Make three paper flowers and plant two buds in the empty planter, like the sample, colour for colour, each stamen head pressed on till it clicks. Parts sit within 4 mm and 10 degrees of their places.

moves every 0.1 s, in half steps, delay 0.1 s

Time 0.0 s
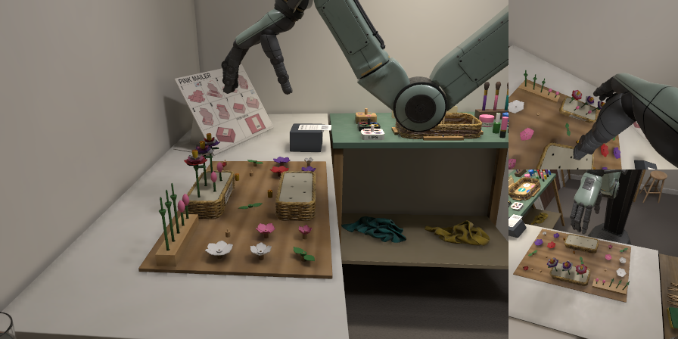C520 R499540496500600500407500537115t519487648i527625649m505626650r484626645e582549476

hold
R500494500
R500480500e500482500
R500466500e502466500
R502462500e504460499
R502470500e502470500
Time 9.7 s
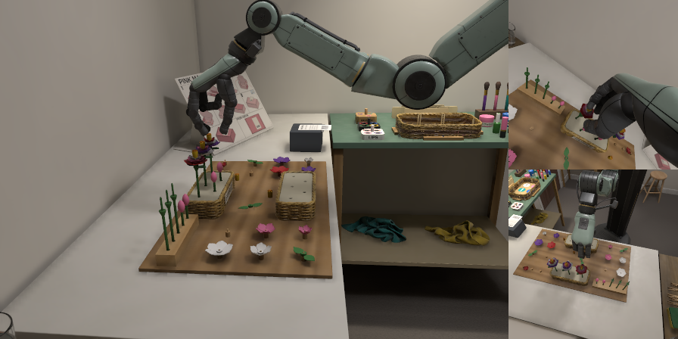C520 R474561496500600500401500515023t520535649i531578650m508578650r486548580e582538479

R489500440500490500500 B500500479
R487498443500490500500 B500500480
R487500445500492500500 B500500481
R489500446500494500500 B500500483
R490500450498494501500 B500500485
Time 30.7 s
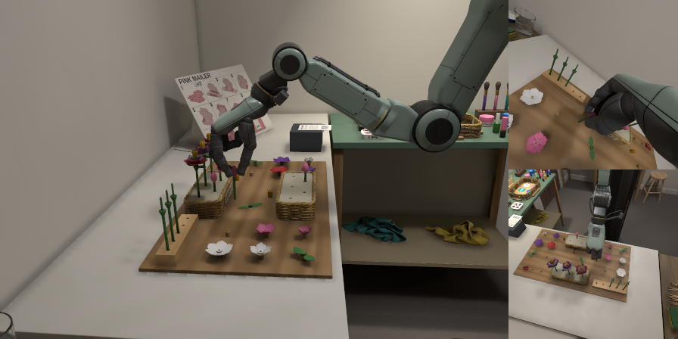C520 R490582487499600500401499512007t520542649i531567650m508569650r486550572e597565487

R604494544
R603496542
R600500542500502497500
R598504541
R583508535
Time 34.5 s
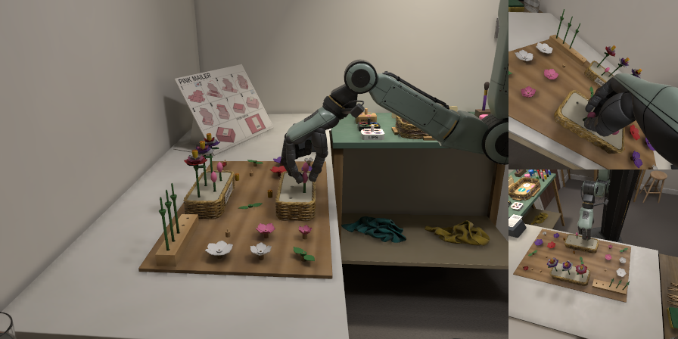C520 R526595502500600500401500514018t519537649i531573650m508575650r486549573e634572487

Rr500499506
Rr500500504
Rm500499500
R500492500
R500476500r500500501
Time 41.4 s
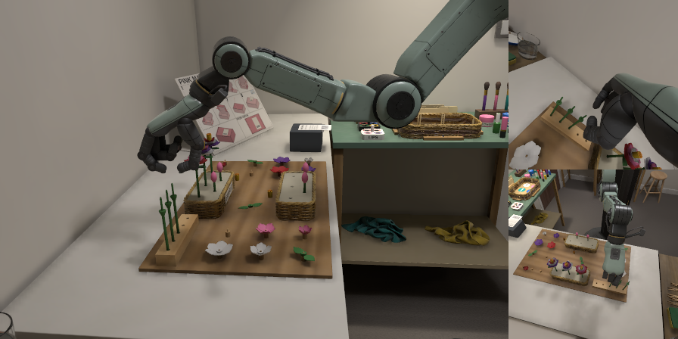C520 R453578464496600500400496505009t522536629i524576630m508552590r487549580e567547478

hold
hold
hold
hold
hold
R501518502
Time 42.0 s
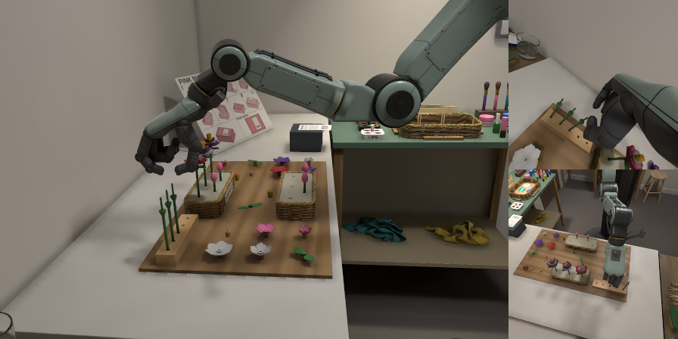C520 R453578464495600500400495505009t522536629i524576630m508552590r487549580e568547478

R501536502
R500546500
R500544500501498502500
R500538500
R500526500500500500500
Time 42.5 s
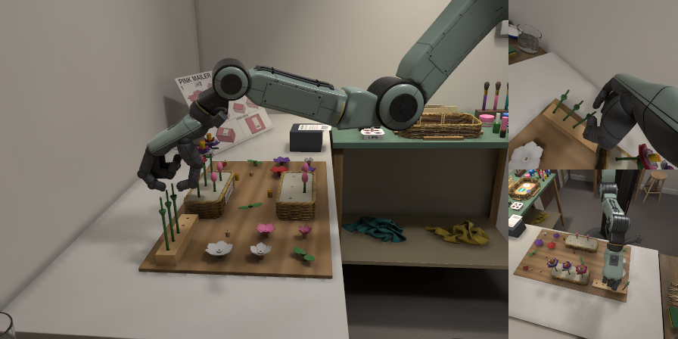C520 R453589464495600501400495504009t522536629i524576630m508552590r487549580e570549478

R501514502
hold
hold
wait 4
R500498497t500503500i500497500
Rt500505500i500495500
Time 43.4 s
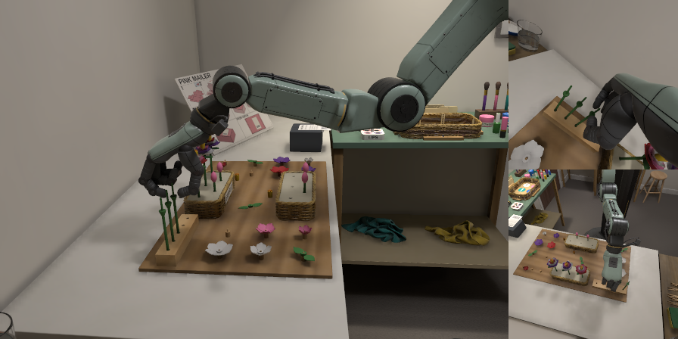C520 R453590464495600500400495505008t522537629i524576630m508552590r487549580e570549478

hold
Ri501495500
Ri501495500
Rt500502500i501495500
Rt500503500i500495500
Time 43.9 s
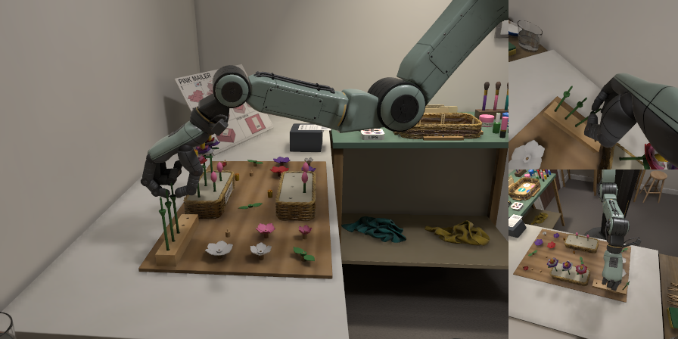C520 R453590464495600500400495505000t522541629i525569631m508552590r487549580e570549478

R502498499t500500499i500499499
R502486499t500501498i500499498m500500497r500500497
R501470502m500500496r500500496
R502460503t500504499i500497499
R511460505m500500496r500500497
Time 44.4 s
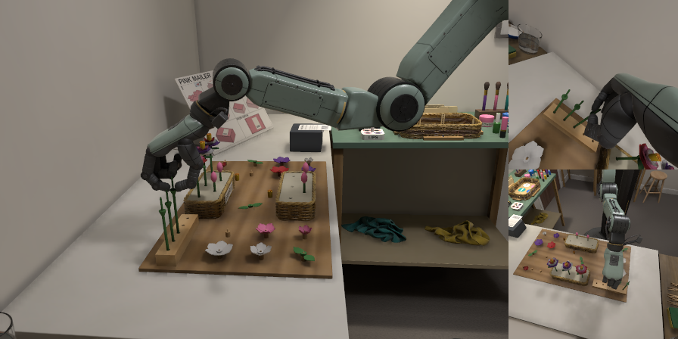C520 R453585464495600500400495505000t522541628i525568630m508552586r487549576e570549478

R533466516r500501497
R561472531500502500500m500500497
R580476541
R591480546
R594486547500502497500
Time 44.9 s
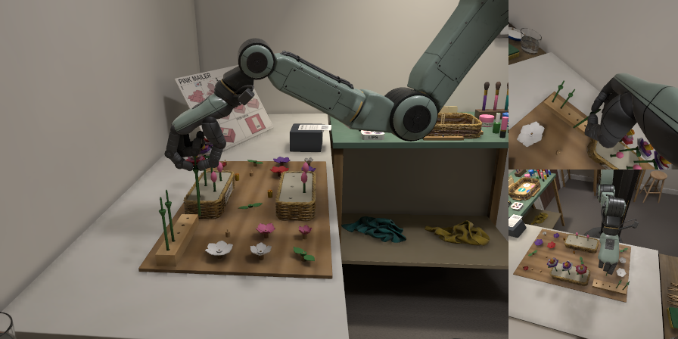C520 R470577473494600500400494506000t522541629i524568631m508552582r487550573e582557482

R594488547500504497500
R594490547
R597494547500502497500
R597496547500502497500
R595496548500502497500
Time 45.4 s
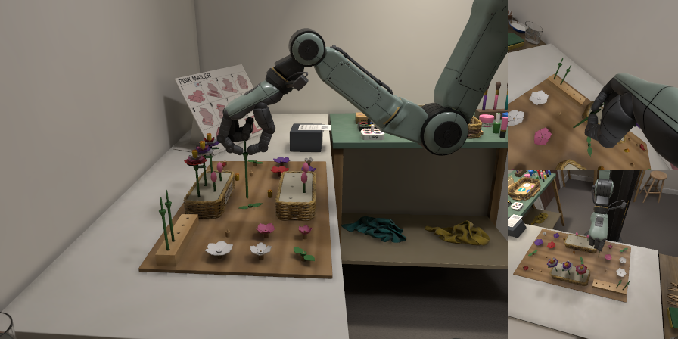C520 R496574485494600500401494508000t522541629i524568631m508552582r487550573e601567487

R591500546500502497500
R583506542500502497500
R563512531
R542516522
R520510511
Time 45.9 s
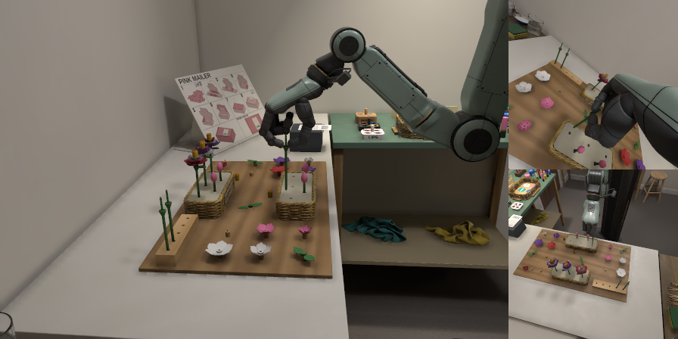C520 R516576495494600501401494509000t522541629i524568631m508552582r487550573e618571489

hold
hold
hold
hold
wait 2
R503510493
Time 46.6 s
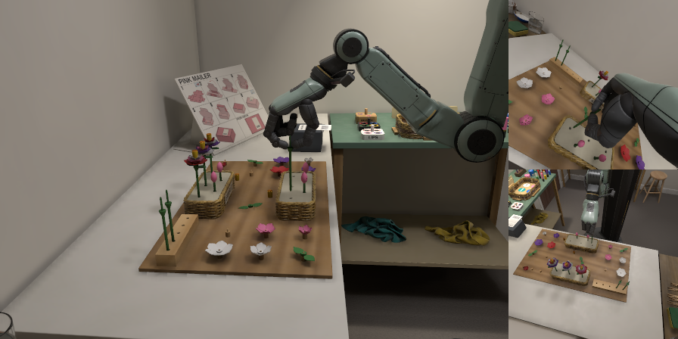C520 R516576495495600501401495509000t522541629i524568631m508552582r487550573e619571489

R504518488
R503518493
R498512501
R495512503
R493514505
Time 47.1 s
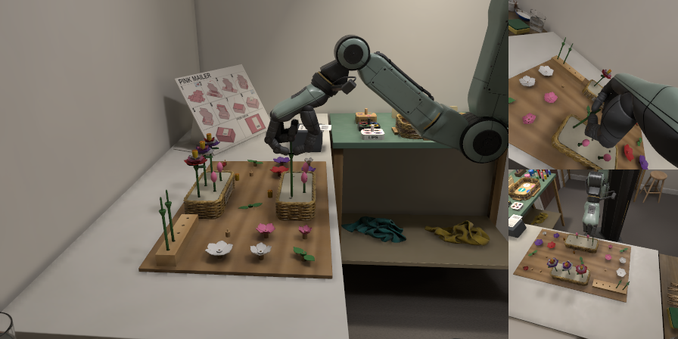C520 R517580494495600501401495509000t522541629i524568631m508552582r487550573e621571488

R498520504
R501526502
R501528502
R501526502
R501516502
